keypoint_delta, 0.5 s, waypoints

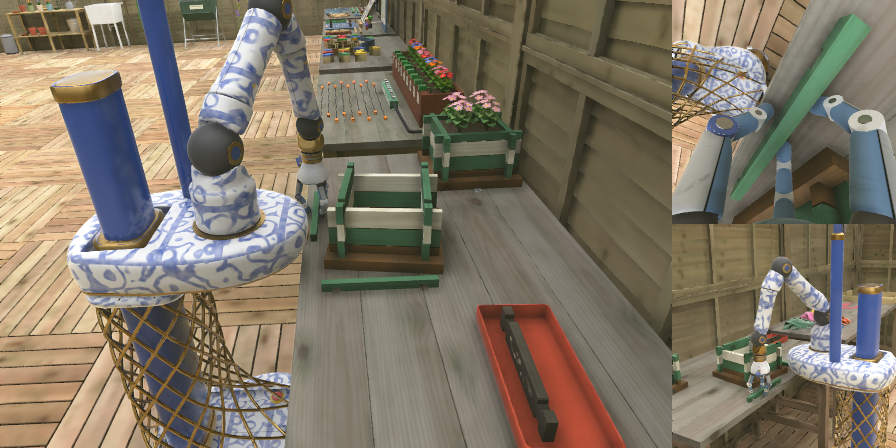R -94 643 1236, -1 100 0, 100 1 -2, 48, tips 0 -21 150, 32 18 147, -33 19 148. Base. Camera 661, -3 49 87, 100 5 0

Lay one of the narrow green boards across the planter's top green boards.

R502503499511501501491500500t500515496i500500500m500500500 B500500500
